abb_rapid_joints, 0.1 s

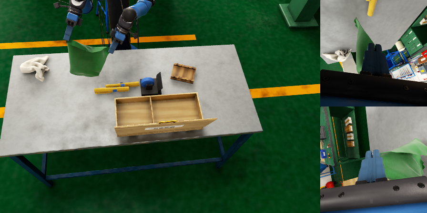R joints -2 11 136 -27 -103 -98, 524 -302 1247, 61 -43 -67, -75 -4 -66, 2. L joints -28 12 109 17 -85 -65, 519 -92 1115, 37 -52 -77, 90 0 43, 2. Torso joints 836. Base. Camera 1534 -88 2312, -46 15 -88, 18 98 8
T_ROB_R: MoveAbsJ [-1.8,10.7,136.1,-27.5,-103.4,-97.8], vmax, fine, tool0;
T_ROB_R: g_MoveTo 1.9;
T_ROB_L: MoveAbsJ [-28.2,12.3,108.9,16.8,-84.6,-65.1], vmax, fine, tool0;
T_ROB_L: g_MoveTo 1.9;
Set_torso [836.0];
Set_base [0.0,0.0,0.0];

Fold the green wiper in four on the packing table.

T_ROB_R: MoveAbsJ [2.9,10.2,136.0,-20.9,-103.2,-98.5], vmax, fine, tool0;
T_ROB_R: g_MoveTo 0.0;
T_ROB_L: MoveAbsJ [-31.2,13.9,110.1,9.7,-87.8,-62.1], vmax, fine, tool0;
T_ROB_L: g_MoveTo 0.0;
Set_base [0.0,0.2,0.0];
